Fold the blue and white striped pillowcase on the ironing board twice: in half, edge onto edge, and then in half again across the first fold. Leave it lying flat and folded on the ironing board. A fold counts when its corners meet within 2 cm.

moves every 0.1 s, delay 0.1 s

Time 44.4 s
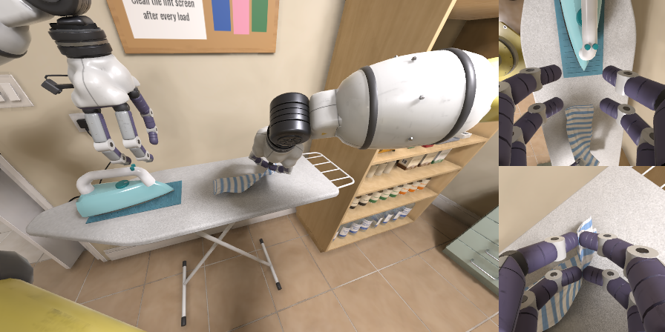C535 R521595395500572569594524475000t529484734i529507734m471513726r471488726e630509299 L417564361498599513476487596063t529544734i529456735m471456735r471544734e317517305

R489492506504484492500
R488493507504484493500
R487495506504484493500e505498496
R487496506504483493500
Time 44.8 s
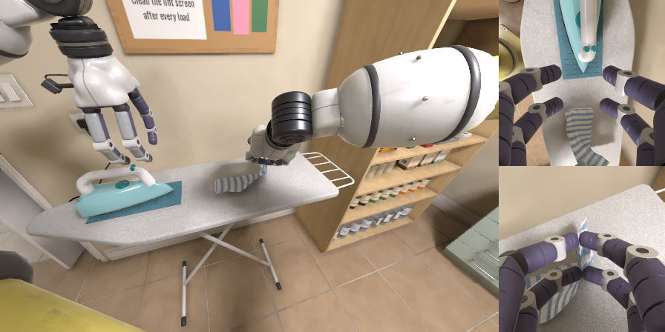C535 R516591398492569572599512500000t528484734i529507734m471513726r471488726e631508299 L416564361497599513476486596063t529544734i529456735m471456735r471544734e317517305

R487496505504483492500
R489496505504484492500 L500500500
R489497504504484492500
R489498504504484492500
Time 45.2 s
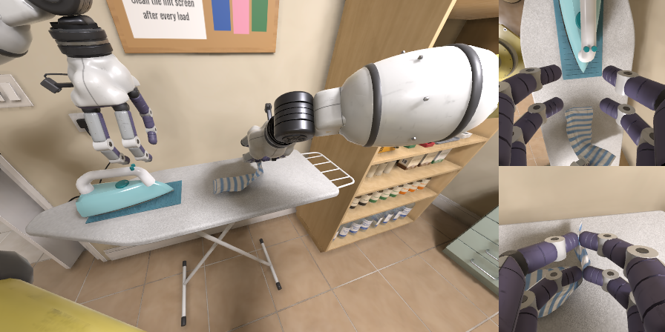C535 R510589400483566573597498524000t528484734i529507734m471513726r471488726e631506298 L416563361496599513476486596063t529544734i529456735m471456735r471544734e317516305

R489499503504485491500e500496498
R490500502503485491500e498494497
R490500501503485490500
R491501502503485490500
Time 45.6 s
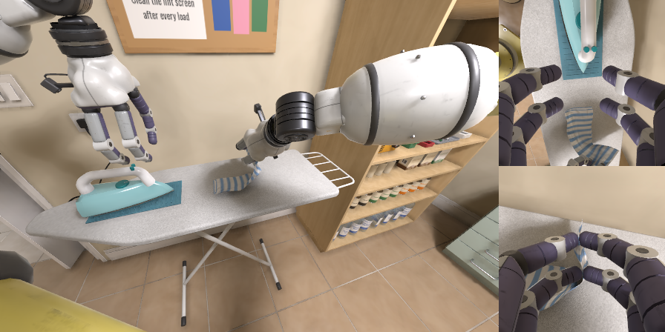C535 R505589401475566571587483546000t528484734i529507734m471513726r471488726e631505297 L416563361496599513476486596063t529544734i529456735m471456735r471544734e317516305

R490501502503485490500
R490502501503485490500
R490502502504486489500
R490503503504486489500
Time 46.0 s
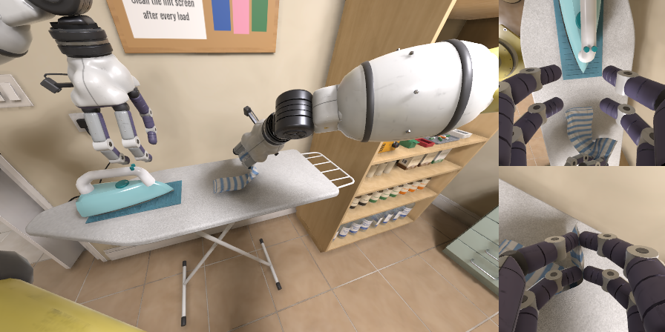C535 R500589402470566569571467563000t528484734i529507734m471513726r471488726e629504297 L416563361496599513476486596063t529544734i529456735m471456735r471544734e317516305

R489503504504486489500e490494501
R489503504504486489500
R490503505504487489500
R491506505503487488500
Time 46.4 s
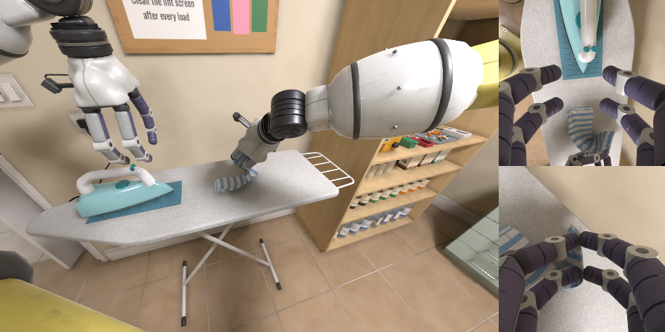C535 R495591404468567566549452573000t528484734i529507734m471513726r471488726e625502298 L416564361496599513476486596063t529544734i529456735m471456735r471544734e317517305

R491507504503486488500
R492508501503487488500
R497512497502487487500r500512494
R502515493501488487500
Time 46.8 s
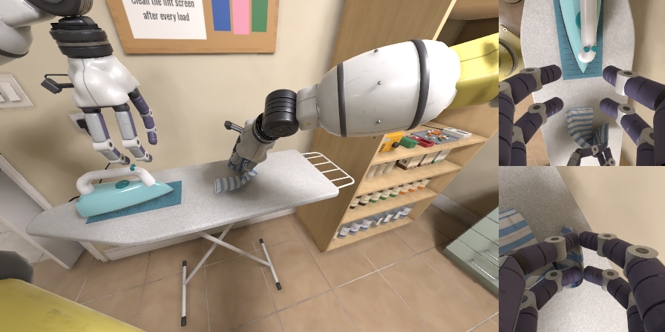C535 R491595404467571563523442578000t528485734i529507734m471513726r471488726e619501299 L416564361496599513476486596063t529544734i529456735m471456735r471544734e317517305

R508519485499490488500
R512522478497493489500e498494497
R509522472494495490500
R503519469492497493500
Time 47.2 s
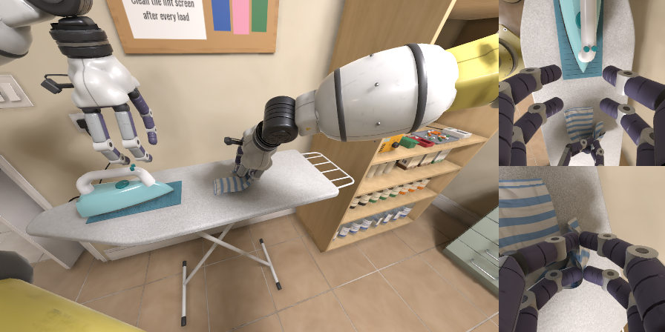C535 R496604397472577557502441581000t528485734i529507734m471513726r471488726e618500299 L416564361496599513476486596063t529544734i529456735m471456735r471544734e317517305

R497516470490499495500
R493513473490501497500
R490509478491501498500
R491507483492501499500
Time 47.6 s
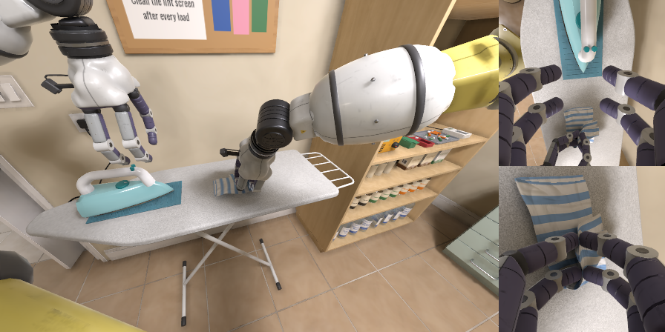C535 R494611384476585547497451587000t528485733i529507734m471513726r471488726e616500299 L416564361496599513476486596063t529544734i529456735m471456735r471544734e317517305

R496504491
R498502496
hold
hold
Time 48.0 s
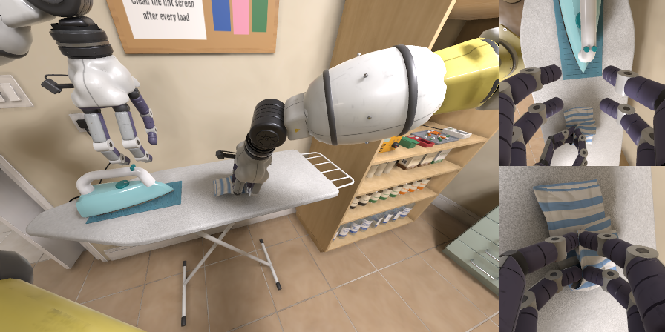C535 R493612380477588543497456590000t528485733i529507734m471513726r471488726e615501300 L416564361496599513476486596063t529544734i529456735m471456735r471544734e317517305

hold
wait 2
R495500498e494497499
R490500496e490496500
R488500494e489497501
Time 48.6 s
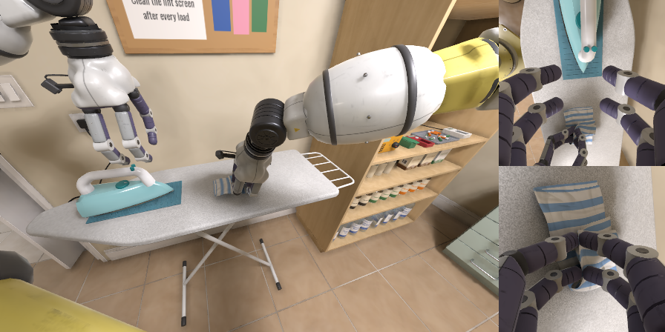C535 R492612380477588542497456590000t528485733i529507734m471513726r471488726e614500300 L416564361496599513476486596063t529544734i529456735m471456735r471544734e317517305

R488499494e489497501
R491499495
R493499497
hold
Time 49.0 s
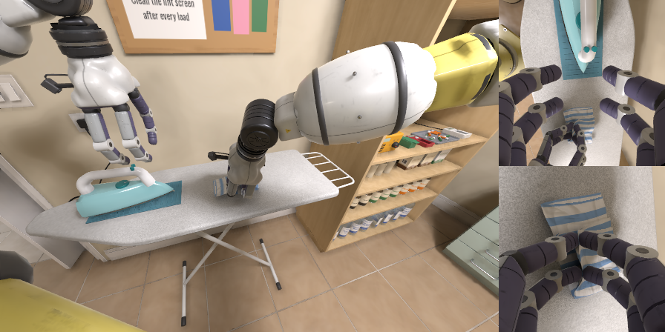C535 R488612378477588542497456590000t528485733i529507734m471513726r471488726e610499300 L416564361496599513476486596063t529544734i529456735m471456735r471544734e317517305

hold
R500500500
hold
R499500499
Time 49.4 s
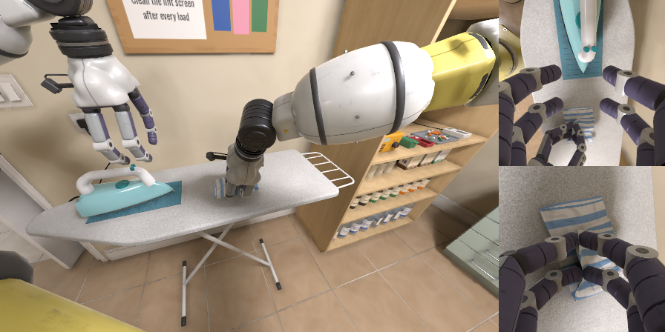C535 R486612377477588542497456590000t528485733i529507734m471513726r471488726e609499301 L416564361496599513476486596063t529544734i529456735m471456735r471544734e317517305

R495501498
R490501496
R487501495
R485500495
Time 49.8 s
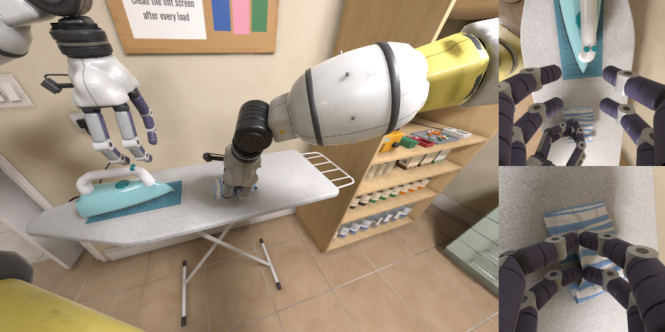C535 R483612376477588542497456590000t528485733i529507734m471513726r471488726e607499301 L416564361496599513476486596063t529544734i529456735m471456735r471544734e317517305

R485500494
R486500494
R490500496
R494500497500499500500
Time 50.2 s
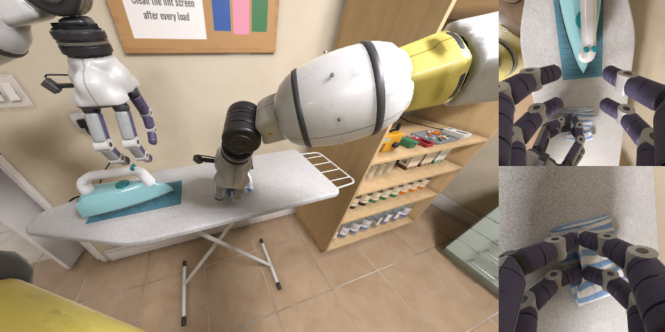C535 R478612374478588542498456590000t528485733i529507734m471513726r471488726e602498302 L416564361496599513476486596063t529544734i529456735m471456735r471544734e317516305

R497500499
hold
hold
hold
R500500499t501481501i500528500m500522509r500478509 Lt500489500i500512500m500512500r500488500
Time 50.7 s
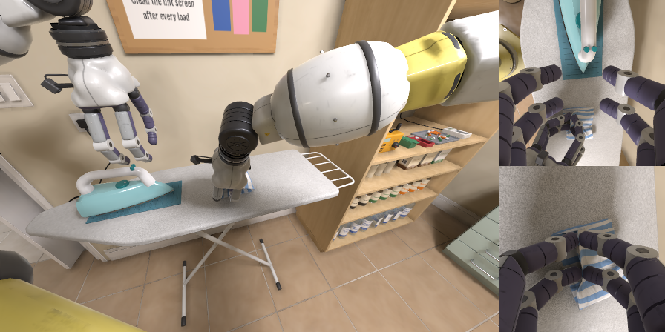C535 R476612373477588542497456590000t528485733i529507734m471513726r471488726e600499302 L416564361496599513476486596063t529544734i529456735m471456735r471544734e317517305

R500499499t501466501i500543499m500539510r500460510
R501497498t502460501i500552498m500541509r500459509 Lt500488500i500513500m500513500r500488500
R501496497t500483500i500525500m500517501r500481502 Lt500489500i500513500m500513500r500488500
R501498494t500501500i500502501m500500499r500486501e500495496 Lt500489500i500513500m500513500r500488500
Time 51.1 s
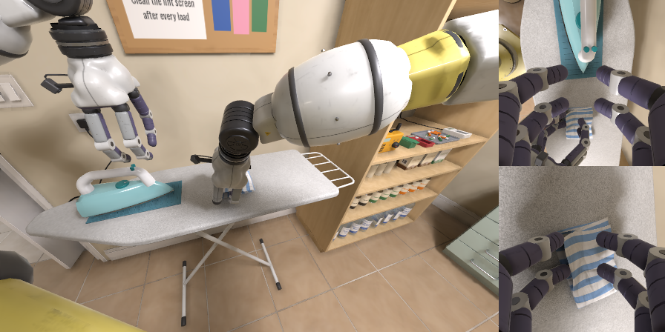C535 R476611373477588542497456590064t530454734i529543733m471545736r471464734e601498301 L416564361496599513476486596040t529533734i529467735m471467735r471533734e317517305

R501496493t500508500i500489501m500486497r500507499 Lt500489500i500512500m500511500r500488500
R502488489t500513497i500479497m500476494r500523495 Lt500495498i500509497m500509497r500492497
R504479486t500521494i500469492m500466489r500538489 L502499501t500497500i500503499m500503499r500496500
R506469487498500500500t500499501i500503502m500507502r500491502 L509501505500500498500t500494498i500510496m500510496r500491497
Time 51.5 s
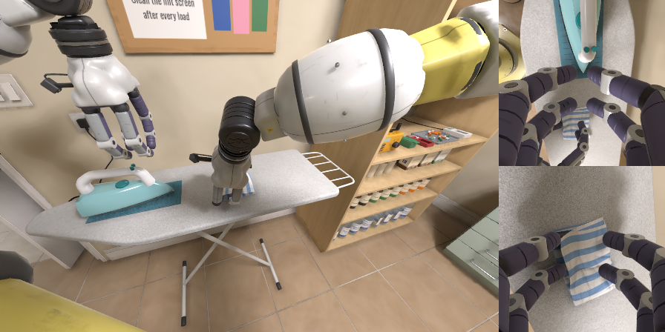C535 R477608370477588542497456590059t530457734i529541733m471537733r471465733e602495299 L416563361496599513476486596013t529520734i529481734m471481734r471519734e317516305

R508463490496500499500i500513504r500478505e512489489 L519503510499500497500t500487496i500519493m500520493r500481493
R512461496495500499500e512491491 L528505516499500496500t500499500i500502500m500502500r500498500
R517459500495500499500t500496501 L535505520500500494500t500495498i500507497m500508497r500491497
R524464505494500498500m500503500 L540505522500500492500t500505503i500491504m500492503r500506503
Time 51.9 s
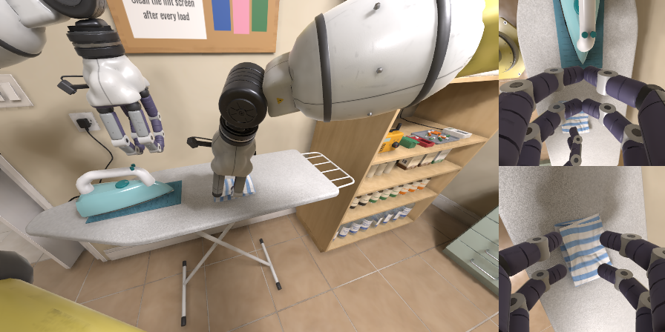C535 R481593365478589539496459591059t530457734i529542734m471541735r471459734e608490294 L424565366500599512475489596000t529513732i529491731m471490731r471512732e321514309

R529469510494501498500 L542506525500500491500t500504502e518498519
R532473513494501499500 L544507526500501491500e519500520
R533475513495500499500 L545508525501501491500e519501520
R529479511496500499500 L544509524501500491500e517503518
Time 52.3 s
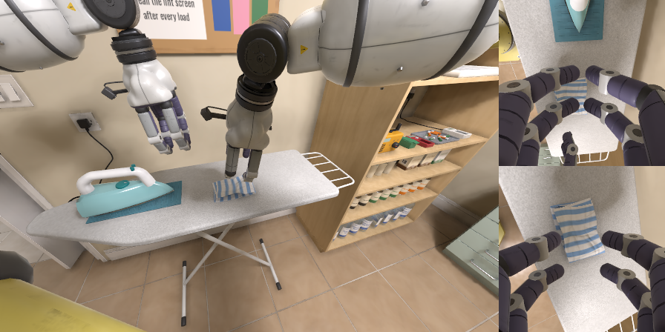C535 R492579368480592532496466594062t530456735i529544734m471544735r471456735e617491292 L442568376510599510475493597009t529518734i529483734m471483734r471517734e331511317

R524481510497500498500 L543514524501500490500r500501500e516505517
R518488508497501498500 L539522521501500490500e510511515
R513490506498501499500 L535530518501500490500e505514513
R507495503 L528538513501500490500e499509505
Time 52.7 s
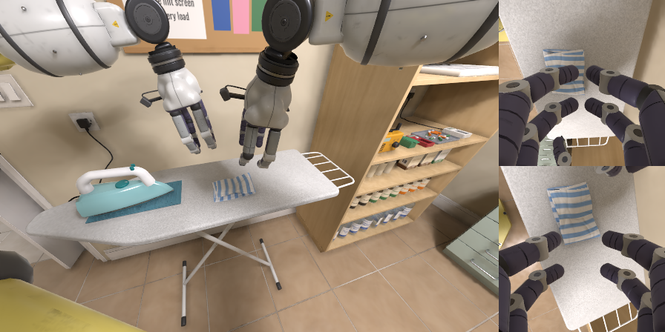C535 R502571371480594528495471596062t530456735i529544734m471544735r471456735e622492291 L459572385520598509475496597010t529518734i529483735m471482734r471518734e339512326

L522544508501501490500e494509501
L517546505501501491500e492507499
L514546504501500492500e492510500
L511541502e496509502
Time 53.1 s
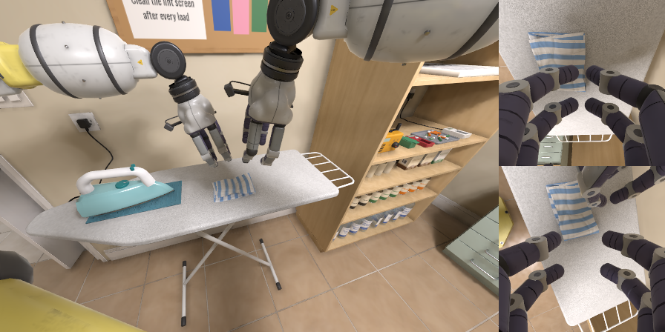C535 R505570372481595526496472596062t530456735i529544734m471544735r471456735e623492291 L472592391532595508476500597010t529518734i529483735m471482734r471518734e341515329

R501500500 L507535501e500500500
L503526501e500496498
L500519500
L499510500
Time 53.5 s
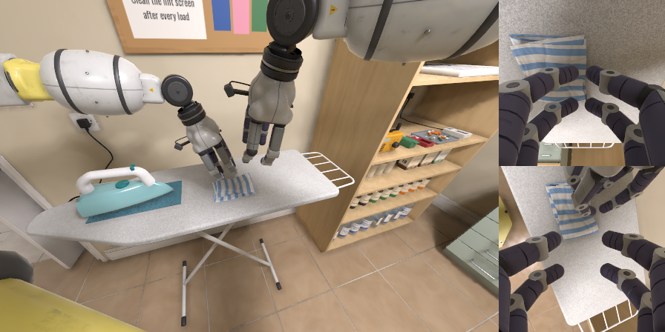C535 R505570373481595527496472596062t530456735i529544734m471544735r471456735e623492291 L476607392535593508475501597010t529518734i529483735m471482734r471518734e342516331

hold
L500499499500500499500
hold
L499501500
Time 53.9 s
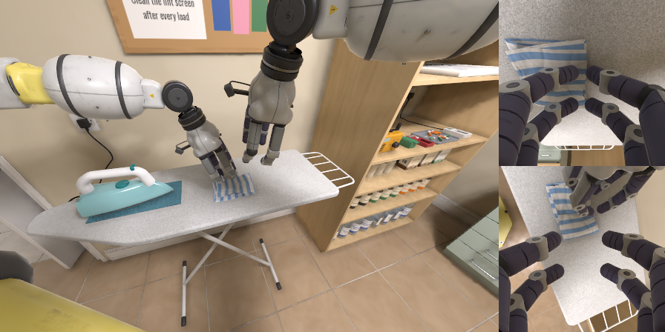C535 R505570373481595527496472596062t530456735i529544734m471544735r471456735e623492291 L476610391536593509475501597010t529518734i529483735m471482734r471518734e341517331

L500504501
L500506500
L500506500
L500505500
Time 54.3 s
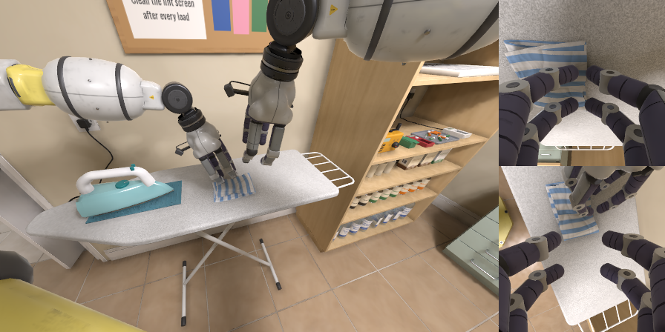C535 R505570372481595527496472596062t530456735i529544734m471544735r471456735e623492291 L476611391536593509475501597010t529518734i529483735m471482734r471518734e341517331

L500504500
hold
Li500499500
hold
L496502500
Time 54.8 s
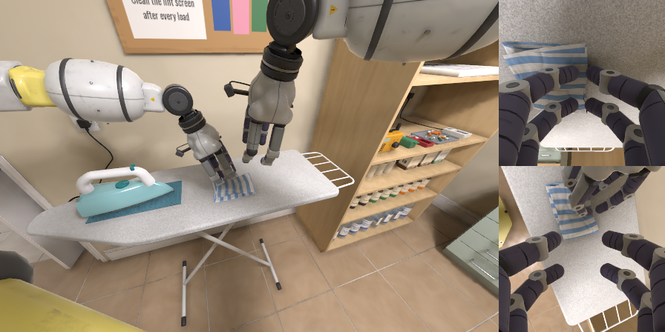C535 R505570373481595527496472596062t530456735i529544734m471544735r471456735e623492291 L476612391536593508475501597010t529518734i529483734m471482734r471518734e341517331

L493502499i500498501
L492501498
L492501498
L495502499
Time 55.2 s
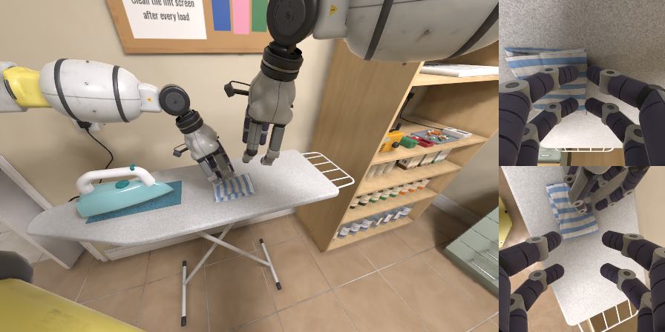C535 R505570373481595527496472596062t530456735i529544734m471544735r471456735e623492291 L473612391537593509475501597010t529518734i529483734m471482734r471518734e339518330

L498502499
Li500498501
hold
L499500500t500506500i500491501m500493500r500506500
L499492500t500518500i500476501m500482500r500518500
L499482499t500527500i500461499m500471500r500529500
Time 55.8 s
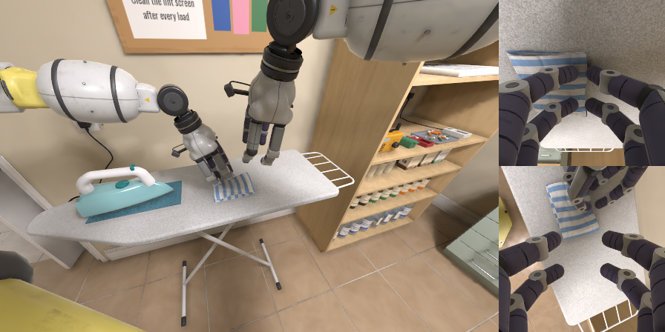C535 R505570373481595527496472596062t530456735i529544734m471544735r471456735e623492291 L472612391536593509475501597012t529519734i529481734m471481734r471519734e338518329

L499470498t500529500i500466499m500470500r500531500e499491494
R500500500 L497462497500500502500i500483499r500521500e501488494
L494458496499500506500i500497500e508480494
L491456494498500509500e516473495
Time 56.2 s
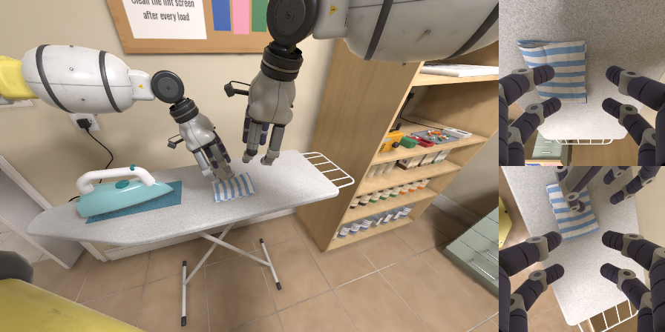C535 R505570373481595527496472596062t530456735i529544734m471544735r471456735e623492291 L471601390536593509475500597083t529552735i529444734m471449734r471551735e338514326

L489457493497500511500e519471495
L489459492497500511500e521471496
L490466492498500510500e519475496
L492471494498500509500e517479497
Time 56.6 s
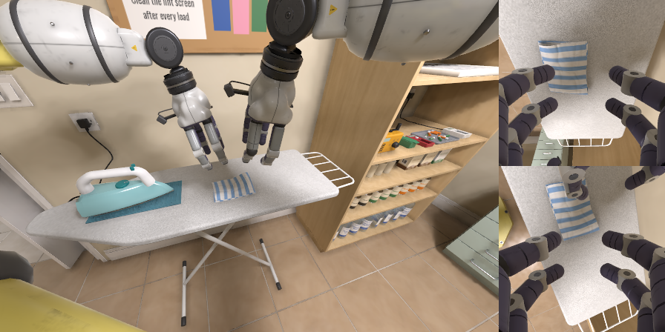C535 R505570373481595526496472596062t530456735i529544734m471544735r471456735e623492291 L466582387524597506475500597083t529554735i529445734m471446734r471554735e344503324

L493477495498500507500
L495483497498500506500
L497492498
hold
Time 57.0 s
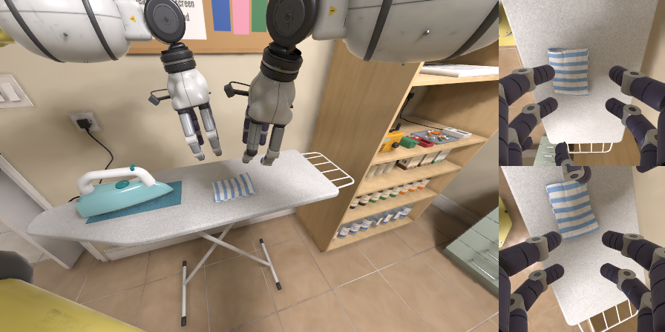C535 R505570373481595527496472596062t530456735i529544734m471544735r471456735e623492291 L462572384514599504475500597083t529554735i529446734m471446734r471554735e349497322

hold
hold
hold
hold
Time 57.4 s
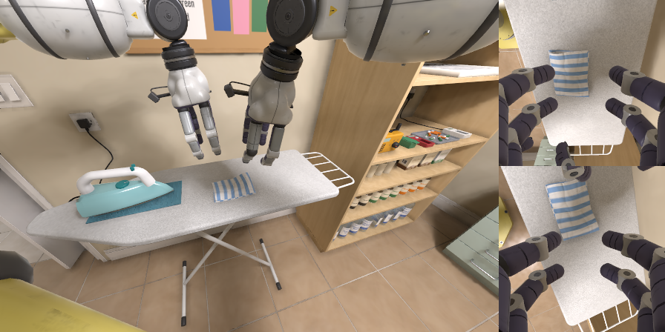C535 R505570373481595527496472596062t530456735i529544734m471544735r471456735e623492291 L462572384513599503475500597083t529554735i529446734m471446734r471554735e350496322

hold
hold
hold
hold
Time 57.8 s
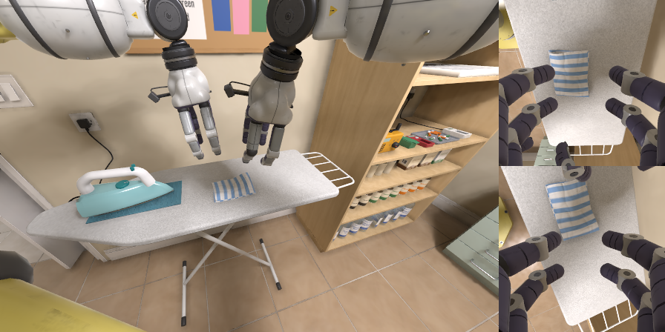C535 R505570373481595527496472596062t530456735i529544734m471544735r471456735e623492291 L462572384513599503475500597083t529554735i529446734m471446734r471554735e350496322

hold
hold
hold
hold
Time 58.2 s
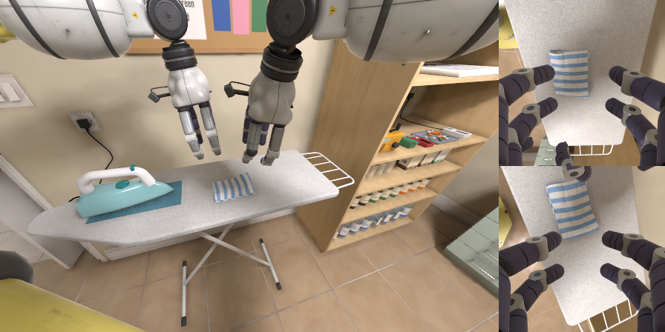C535 R505570373481595527496472596062t530456735i529544734m471544735r471456735e623492291 L462572384513599503475500597083t529554735i529446734m471446734r471554735e350496322

done
